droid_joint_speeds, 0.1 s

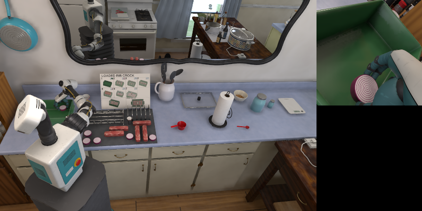R joints 32 50 64 76 -88 -64, 476 -522 79, 0 1 -100, 67 74 1, 47, tips 15 13 125, 23 76 126, 6 76 125, -10 43 56, -22 42 51. Torso joints 446. Base. Camera -653 408 1312, 24 -71 -66, -92 -39 7

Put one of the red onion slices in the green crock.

[0.09, -0.19, -0.41, -0.21, 0.09, -0.31, 0.66, 0.000, 0.000, 0.000, 0.000, 0.000, 0.000, 0.000, 0.000, 0.000, 0.000, 0.000, 0.000, 0.000, 0.000, 0.000, 0.000, 0.000, 0.000, 0.00]
